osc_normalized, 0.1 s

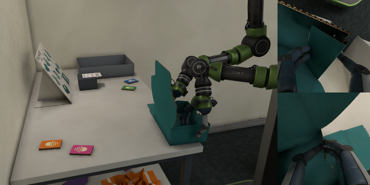R 473 -203 855, 53 -17 -83, -32 -95 -1, 0, tips 0 -8 143, 12 5 145, -12 6 146. L 437 14 858, 26 -9 -96, -19 97 -14, 68, tips 0 41 145, 12 -44 147, -12 -43 146. Base. Camera 890 810 1375, -26 -89 -38, -96 28 0

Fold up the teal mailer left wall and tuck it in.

[0.000, 0.000, 0.000, 0.000, 0.000, 0.000, 1.00, 0.000, 0.000, 0.000, 0.000, 0.000, 0.000, 0.000, 0.000, 0.000, 0.000, 0.000, 0.000, 0.009, 0.000, -0.011, 0.10, 0.000, -0.010, 0.000, 0.000, 0.009, 0.000, 0.000, 0.010, -0.001, 0.000, 0.000, 0.000]
